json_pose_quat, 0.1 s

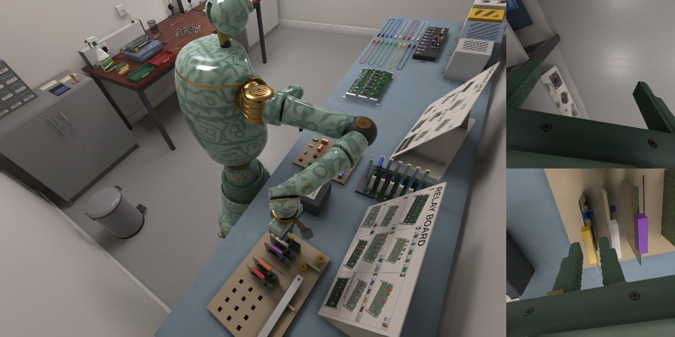R -24 -552 936, -2 0 -100, -90 -43 1, 21. L 398 105 706, 0 0 -100, 0 100 0, 110. Base. Camera -166 -869 1697, 16 62 -77, 89 -42 -15
{"right": {"position": [-0.024, -0.552, 0.936], "rotation": [0.005, 0.845, -0.535, -0.006], "gripper": 0.021}, "left": {"position": [0.398, 0.105, 0.706], "rotation": [0.000, 0.000, -1.000, 0.000], "gripper": 0.110}, "base": [0.000, 0.000, 0.000]}

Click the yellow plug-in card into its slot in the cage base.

{"right": {"position": [-0.023, -0.552, 0.926], "rotation": [0.005, 0.845, -0.535, -0.004]}}
